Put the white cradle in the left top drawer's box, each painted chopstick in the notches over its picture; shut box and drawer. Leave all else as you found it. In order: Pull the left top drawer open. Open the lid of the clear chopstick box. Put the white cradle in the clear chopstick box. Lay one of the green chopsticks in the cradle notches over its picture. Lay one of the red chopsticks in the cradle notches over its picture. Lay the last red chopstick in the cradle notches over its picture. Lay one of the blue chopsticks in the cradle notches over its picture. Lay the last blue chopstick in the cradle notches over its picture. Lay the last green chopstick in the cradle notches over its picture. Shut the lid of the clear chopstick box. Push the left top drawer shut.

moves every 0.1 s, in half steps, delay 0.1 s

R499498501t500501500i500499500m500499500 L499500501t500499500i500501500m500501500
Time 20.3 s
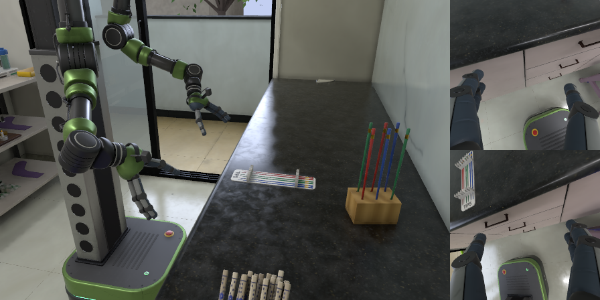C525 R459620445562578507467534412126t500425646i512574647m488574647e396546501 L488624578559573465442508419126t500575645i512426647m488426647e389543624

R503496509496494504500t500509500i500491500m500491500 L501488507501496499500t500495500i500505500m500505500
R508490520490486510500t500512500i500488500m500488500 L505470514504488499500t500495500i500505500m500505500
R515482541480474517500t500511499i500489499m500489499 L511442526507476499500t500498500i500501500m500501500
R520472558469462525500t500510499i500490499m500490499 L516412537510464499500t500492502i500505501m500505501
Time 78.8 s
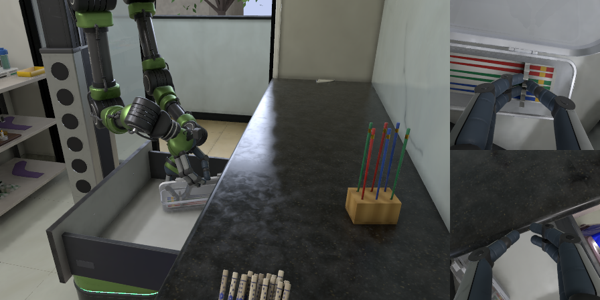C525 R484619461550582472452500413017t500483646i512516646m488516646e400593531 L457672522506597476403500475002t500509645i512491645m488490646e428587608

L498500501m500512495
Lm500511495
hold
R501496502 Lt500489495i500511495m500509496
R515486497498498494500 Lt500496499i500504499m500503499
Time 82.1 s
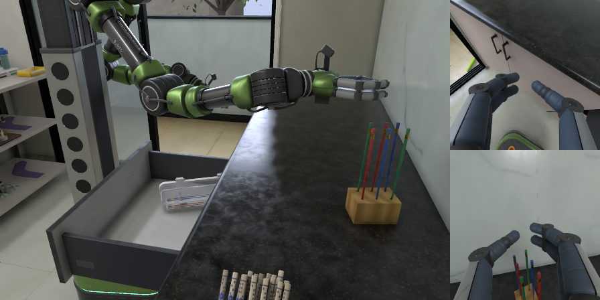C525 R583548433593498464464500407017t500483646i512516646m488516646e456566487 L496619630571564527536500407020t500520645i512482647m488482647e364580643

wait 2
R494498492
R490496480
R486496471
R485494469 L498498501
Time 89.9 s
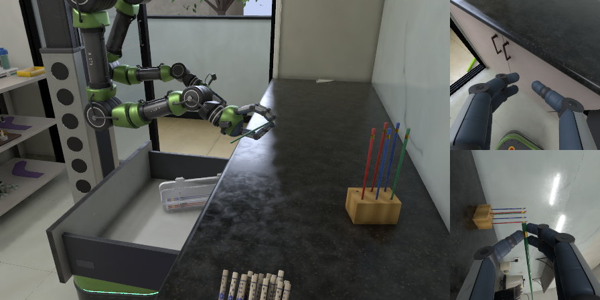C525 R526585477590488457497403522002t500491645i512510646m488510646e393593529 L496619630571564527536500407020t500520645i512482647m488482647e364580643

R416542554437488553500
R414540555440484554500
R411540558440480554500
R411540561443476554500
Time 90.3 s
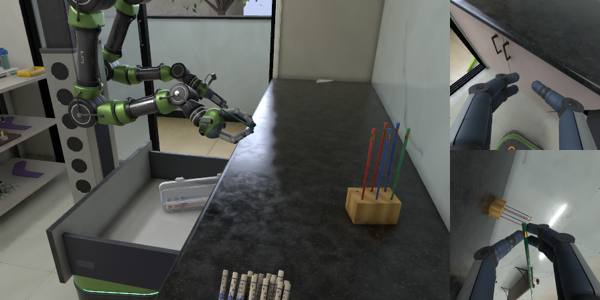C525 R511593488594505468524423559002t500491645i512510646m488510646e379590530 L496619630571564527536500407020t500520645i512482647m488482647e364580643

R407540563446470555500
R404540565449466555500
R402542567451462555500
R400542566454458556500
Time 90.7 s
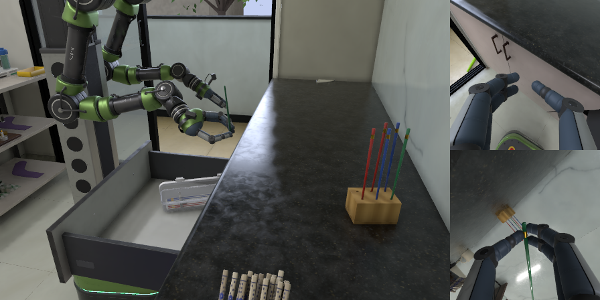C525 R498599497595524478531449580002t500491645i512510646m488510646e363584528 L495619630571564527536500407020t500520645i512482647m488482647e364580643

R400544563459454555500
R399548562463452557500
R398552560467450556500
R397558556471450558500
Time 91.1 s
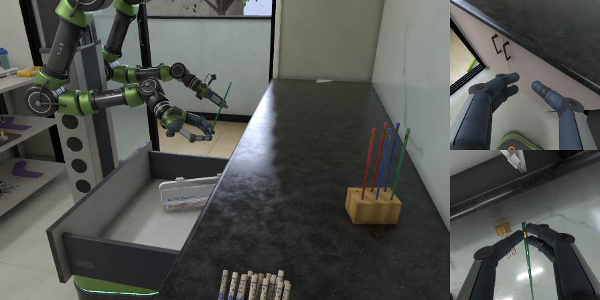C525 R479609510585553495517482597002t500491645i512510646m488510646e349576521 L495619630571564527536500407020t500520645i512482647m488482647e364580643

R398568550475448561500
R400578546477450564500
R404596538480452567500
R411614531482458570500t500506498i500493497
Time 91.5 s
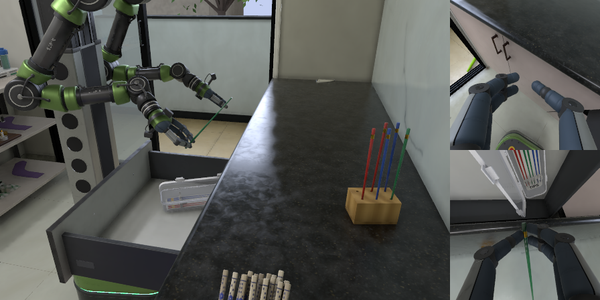C525 R462621518561579507493497600002t500491645i512510646m488510646e343570513 L495619630571564527536500407020t500520645i512482647m488482647e364580643

R426634517483468575500
R443648507482478577500
R466652500484490576500
R486646498485498571500
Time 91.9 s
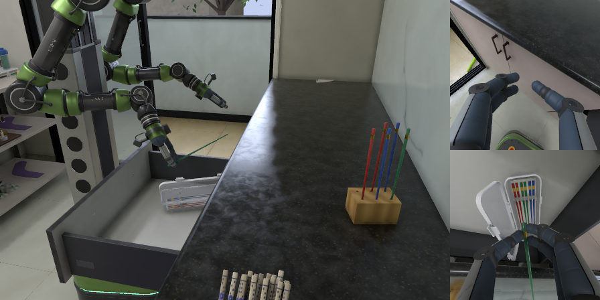C525 R451642519527596505479501598002t500490645i512509646m488510646e352577513 L495619630571564527536500407020t500520645i512482647m488482647e364580643

R506618498489502555500
R517586500493502538500
R516550501
hold
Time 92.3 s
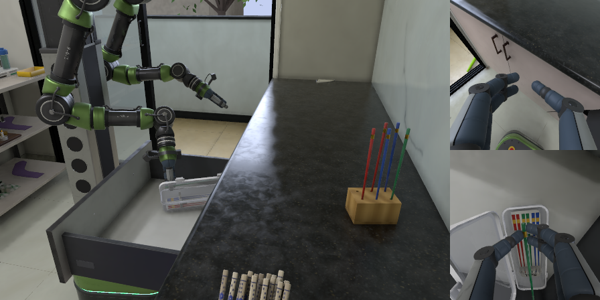C525 R451661519497600499479500598002t500490645i512509646m488510646e368586518 L496619630571565527536500407020t500520645i512482647m488482647e364580643

hold
hold
hold
hold
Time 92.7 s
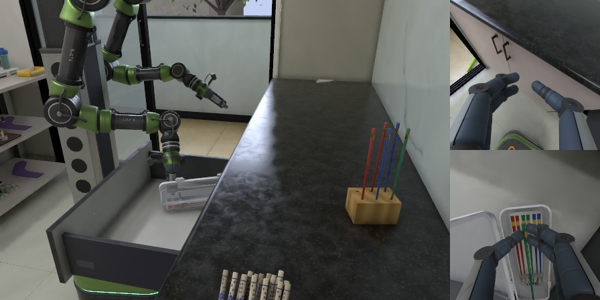C525 R452663519496600499479500598002t500490645i512509646m488510646e369586518 L495619630571564527536500407020t500520645i512482647m488482647e364580643

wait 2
R502502499
hold
R503502498
hold
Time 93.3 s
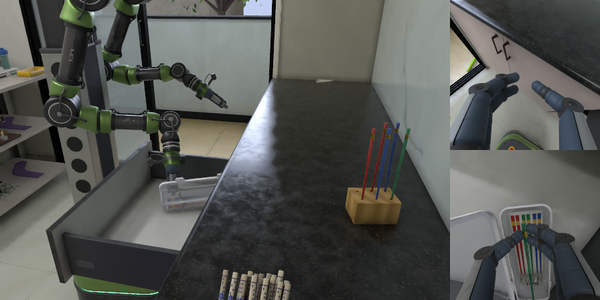C525 R452663519496600499479500598002t500490645i512509646m488510646e369586519 L495619630571564527536500407020t500520645i512482647m488482647e364580643

hold
hold
R498514501498502507500
R498528501497504512500
R500536500497504512500
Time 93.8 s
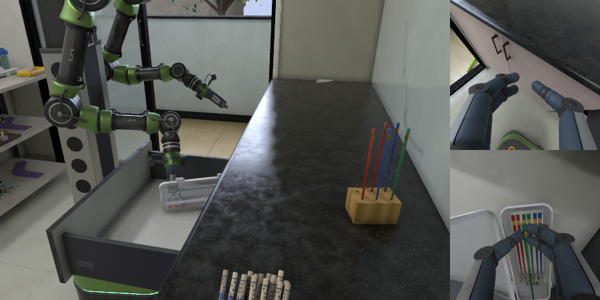C525 R452665519493600498480500598002t500490645i512509646m488510646e371587519 L495619630571564527536500407020t500520645i512482647m488482647e364580643

R500534500
R499522498
hold
hold
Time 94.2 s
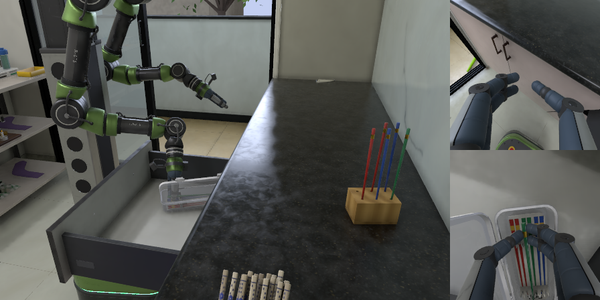C525 R452669519490599498481500598002t500490645i512509646m488510646e374588520 L496619630571564527536500407020t500520645i512482647m488482647e364580643

R500500500
hold
hold
Rt500504499i500497499m500497499
Rt500500499i500499500m500499500
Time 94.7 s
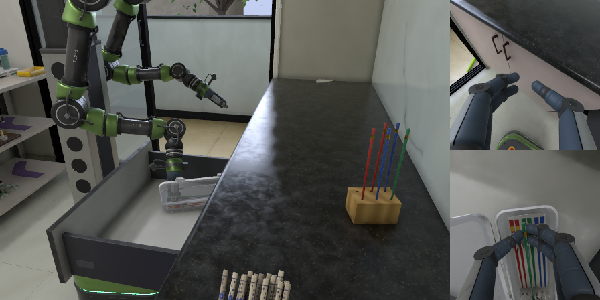C525 R452669519490599498481500598002t500490645i512509646m488510646e374588520 L495619630571564527536500407020t500520645i512482647m488482647e364580643

Rt500499500i500502500m500502500
Rt500497500i500503500m500503500
Ri500503500m500503500
Rt500498500
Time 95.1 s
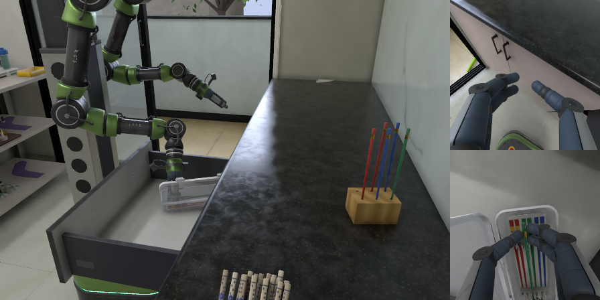C525 R452669519490599498481500598008t500487645i512512646m488512646e374588520 L495619630571564527536500407020t500520645i512482647m488482647e364580643

Rt500498500
Ri500501500m500501500
R500488500i500501500
R501468502i500501500m500501500
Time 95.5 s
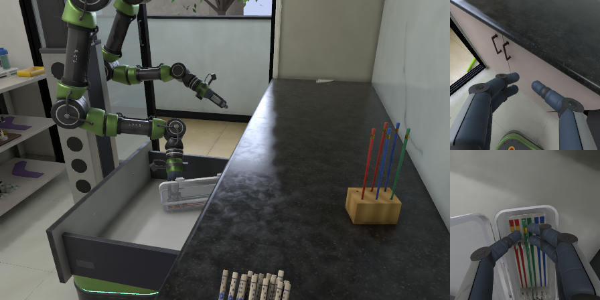C525 R452669519490599498481500598011t500485645i512513646m488514646e374588520 L495619630571564527536500407020t500520645i512482647m488482647e364580643

R508440504502506499500
R516410508508518494500
R528400514517536485500
R540408520525554479500
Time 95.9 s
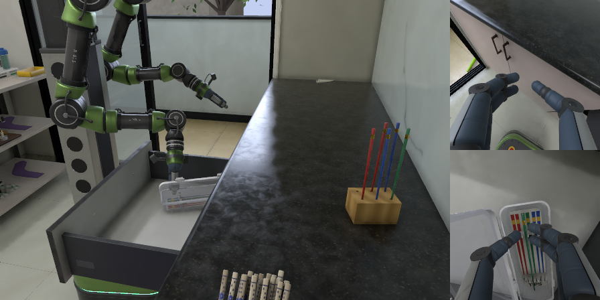C525 R454657520493600502489497599012t500485645i512514646m488514647e372588520 L495619630571564527536500407020t500520645i512482647m488482647e364580643

R550422521531566475500
R557432517534572472500
R563434511535574470500
R568432502535576470500
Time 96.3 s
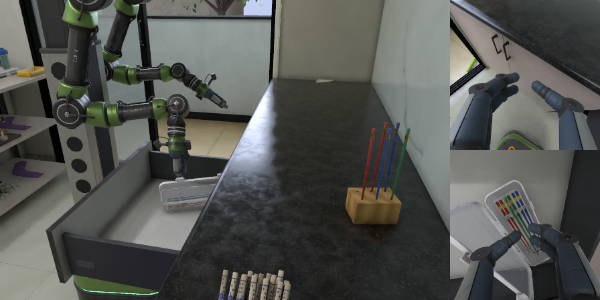C525 R465643524516597520530476592012t500485645i512514646m488514647e375589525 L495619630571564527536500407020t500520645i512482647m488482647e364580643

R571430492535576470500
R576426482535574467500
R584422468536572464500
R591420455535570460500
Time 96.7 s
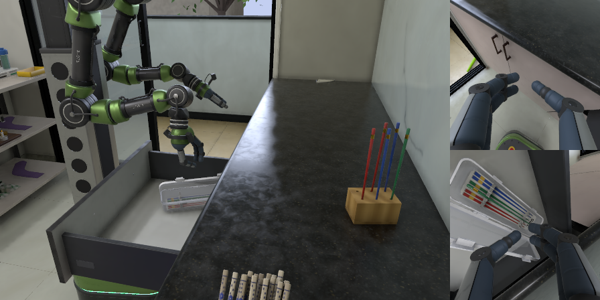C525 R476633522540588526555454570012t500485645i512514646m488514647e379590529 L495619630571564527536500407020t500520645i512482647m488482647e364580643

R601418441534568455500
R608420428533564451500
R615420416533558446500
R616422408532552442500
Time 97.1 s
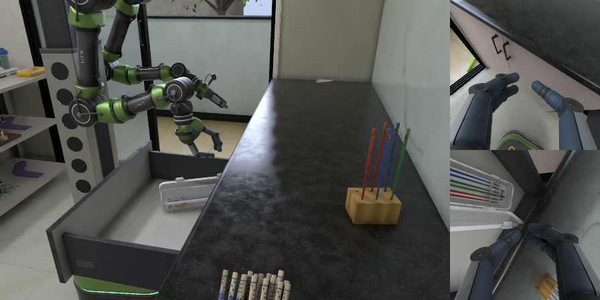C525 R497618509573565520557425533012t500485645i512514646m488514647e387592532 L495619630571564527536500407020t500520645i512482647m488482647e364580643

R617424402533548441500
R617424399535544440500
R616424398539544442500
R613424397546542444500
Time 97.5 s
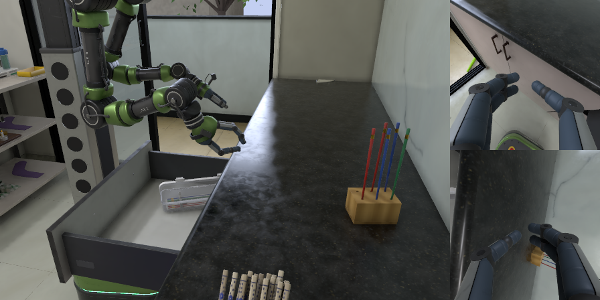C525 R514606494592538511537408508012t500485645i512514646m488514647e397593530 L496619630571564527536500407020t500520645i512482647m488482647e364580643

R610424400554540448500
R607422402561538451500
R603422404567534456500
R600422407572530460500
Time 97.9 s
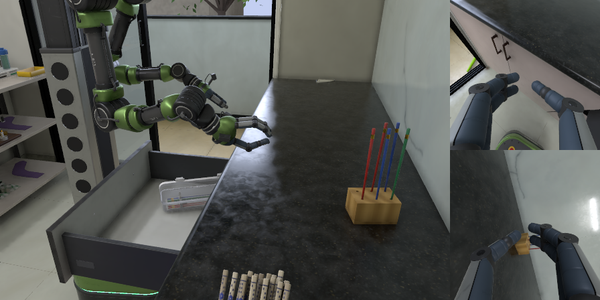C525 R532593478599510497508405471012t500485645i512514646m488514647e410593522 L496619630571564527536500407020t500520645i512482647m488482647e364580643

R597424409577528463500
R597422412580524466500
R598420411580522471500
R600418409581518472500
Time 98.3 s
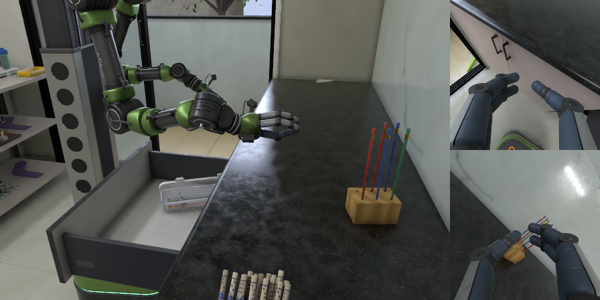C525 R549580462598495483484427434012t500485645i512514646m488514647e424590511 L496619630571564527536500407020t500520645i512482647m488482647e364580643

R602416405582518477500
R604412402582518477500
R602412403579518479500
R597414406576518482500
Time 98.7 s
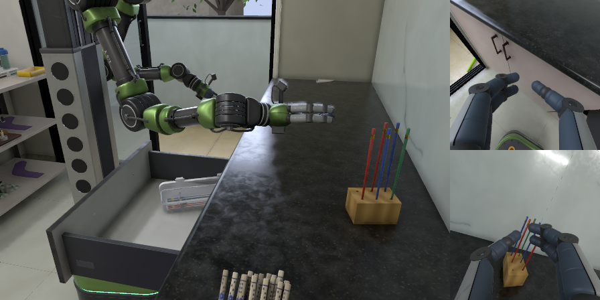C525 R568565444595493468468472410012t500485645i512514646m488514647e440581498 L496619630571565527536500407020t500520645i512482647m488482647e364580643

R582426420564514485500
R564440435551512488500
R541458458534508492500
hold
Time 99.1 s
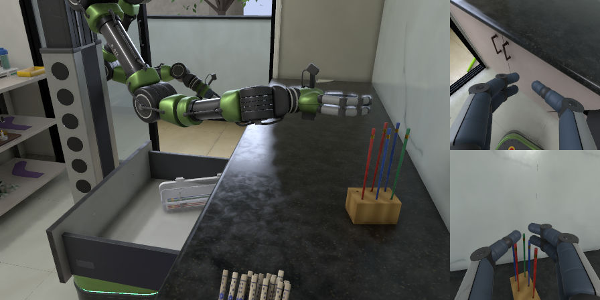C525 R578557434592497461461499408012t500485645i512514646m488514647e451571490 L496619630571565527536500407020t500520645i512482647m488482647e364580643

hold
R500496500
hold
hold
R498512491t500497500i500503500m500502500
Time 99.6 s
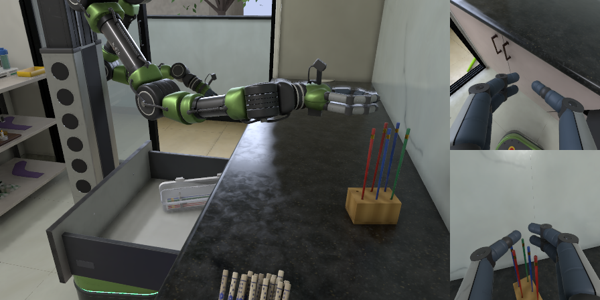C525 R579556432592498460460502408012t500485645i512514646m488514647e453570489 L496619630571564527536500407020t500520645i512482647m488482647e364580643

R499528481
R499548476t500498500m500502500
R499560478500502500500
R499566486
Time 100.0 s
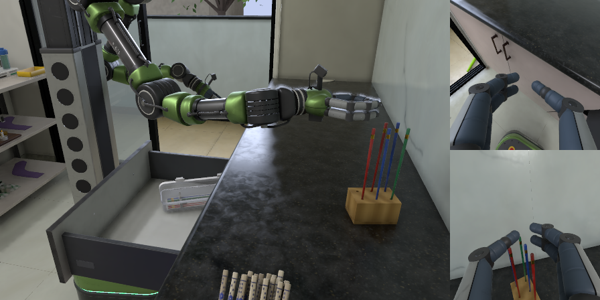C525 R580561430592498460460502408016t500483645i512516646m488516647e453569488 L496619630571564527536500407020t500520645i512482647m488482647e364580643

R498566494
R499560498
R498554501
R500536503
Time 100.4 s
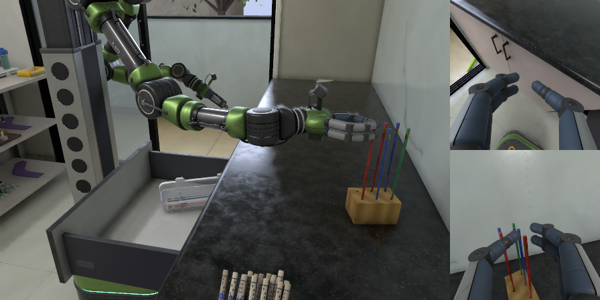C525 R580572428591498460460502409017t500483645i512517646m488516647e453569487 L496619630571564527536500407020t500520645i512482647m488482647e364580643

hold
hold
hold
hold
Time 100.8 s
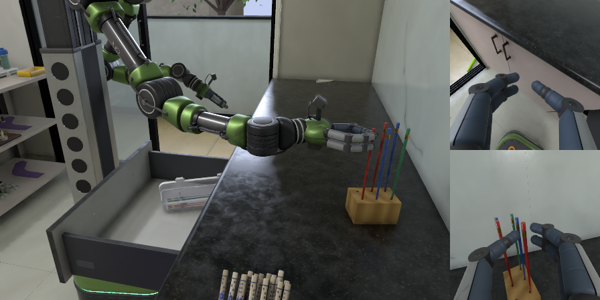C525 R580575428591498460460502409017t500483645i512517646m488516647e454568487 L496619630571564528536500407020t500520645i512482647m488482647e364580643

hold
hold
R497494502
hold
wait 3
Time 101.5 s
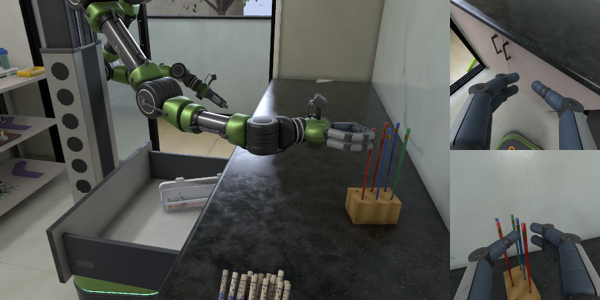C525 R580575428591498460460502409016t500483645i512517646m488516647e453568487 L496619630571564528536500407020t500520645i512482647m488482647e364580643

Rt500505500i500495500m500495500
R498498504
Rt500505500m500495500
Rt500505500i500495500m500495500
Rt500505500i500495500m500495500
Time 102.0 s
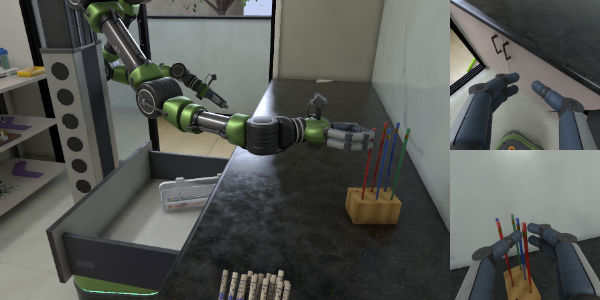C525 R580575428591498460460502409006t500488646i512512647m488511647e453569488 L496619630571564528536500407020t500520645i512482647m488482647e364580643

Rt500503500i500495500m500495500
Rt500502499i500499499m500498499
Rt500503498i500499498m500498498
Ri500499499
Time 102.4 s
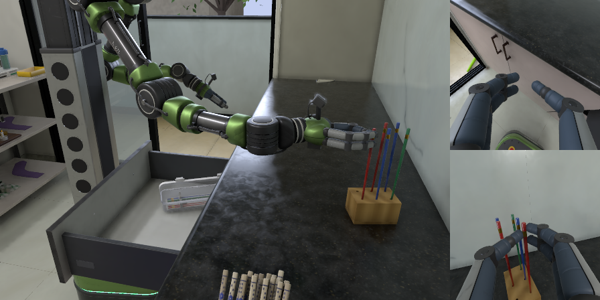C525 R580575428591498460460502409004t500489645i512511646m488510647e453569488 L496619630571564528536500407020t500520645i512482647m488482647e364580643

hold
hold
hold
hold
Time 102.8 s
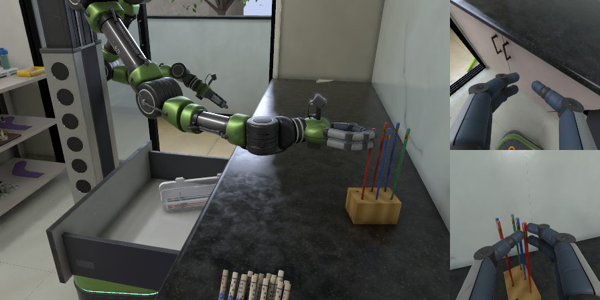C525 R580575428591498460460502409004t500490645i512511647m488510647e453569488 L496619630571564528536500407020t500520645i512482647m488482647e364580643

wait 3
R497476502t500503499i500496499m500496499
R496452501t500506498i500494498m500494498
R496416501t500508497i500493497m500493497
R491392504499498498500m500493497
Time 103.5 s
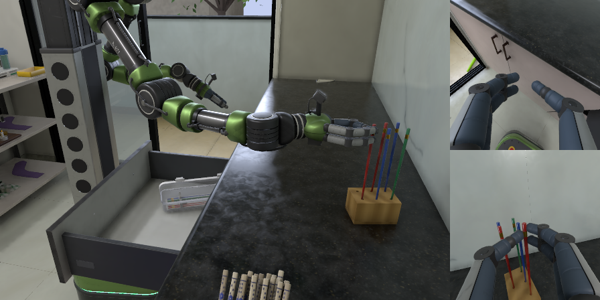C525 R580569428591498460460502409002t500490645i512510647m488510647e453569488 L496619630571564528536500407020t500520645i512482647m488482647e364580643

R471392531491492492500i500493497
R443410564482486486500
R415448597477480479500
R396478618475476476500
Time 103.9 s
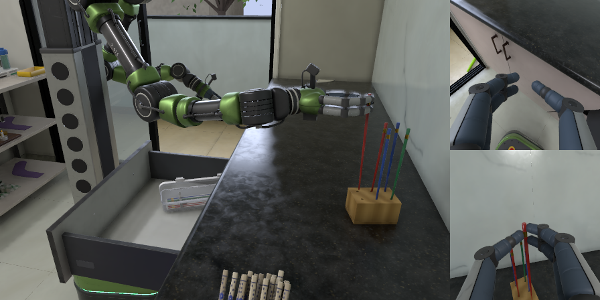C525 R573554436593490466465498406002t500490645i512510646m488510646e447574491 L496619630571565528536500407020t500520645i512482647m488482647e364580643

R385500627478474474500
R380512630484472475500
R377518630493470478500
R377524630503468480500
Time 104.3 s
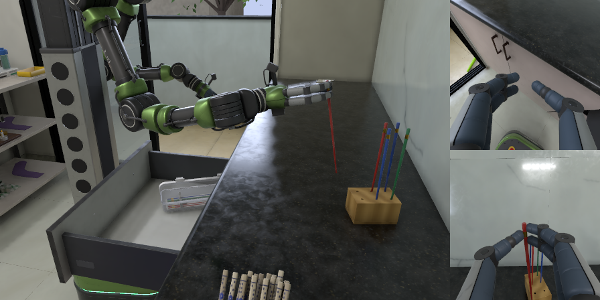C525 R554555457595476481478492403002t500490645i512510646m488510646e432586503 L496619630571564528536500407020t500520645i512482647m488482647e364580643

R377530627514466485500
R378536624522464489500
R378540624531460495500
R379546623536456501500
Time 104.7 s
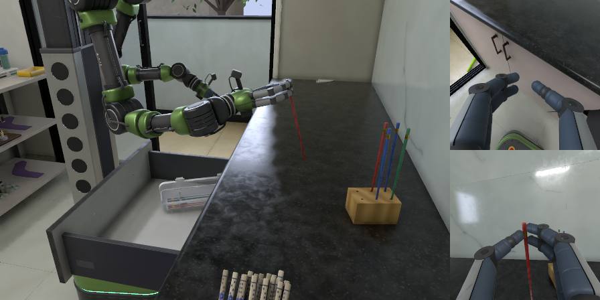C525 R535560477596471496497503400002t500490645i512510646m488510646e415592516 L496619630571564527536500407020t500520645i512482647m488482647e364580643

R382550624539454506500
R386554626540452510500
R392558626538450514500
R397560630535450517500
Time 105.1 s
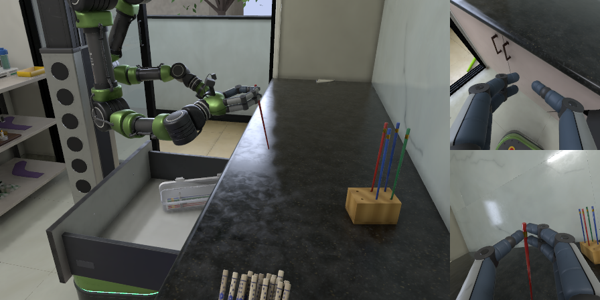C525 R516569498596475515521525406002t500490645i512510646m488510646e401593528 L496619630571564527536500407020t500520645i512482647m488482647e364580643

R404564633524450519500
R411568635510450520500
R421574635491452519500
R431580635473456515500
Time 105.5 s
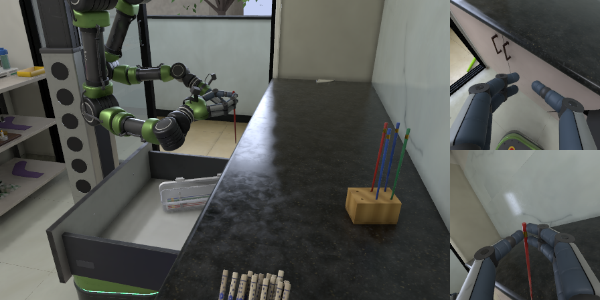C525 R501580520591483538542536417002t500490645i512510646m488510646e390592537 L495619630571564527536500407020t500520645i512482647m488482647e364580643

R444586630456460508500
R454586620440462499500
R464584603431464491500
R469580587428464483500
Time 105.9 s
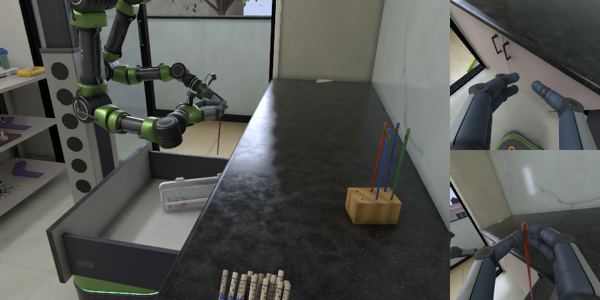C525 R493594541581499559558513420002t500490645i512510646m488510646e384591538 L495619630571564527536500407020t500520645i512482647m488482647e364580643

R475574571429464478500
R478566558433466477500
R486546538453476483500
R491526519473486490500
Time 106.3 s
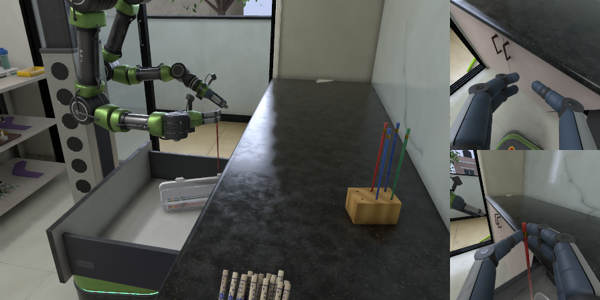C525 R489605551570514570571478433002t500490645i512510646m488510646e384591535 L496619630571564527536500407020t500520645i512482647m488482647e364580643

hold
R498502501
hold
hold
hold
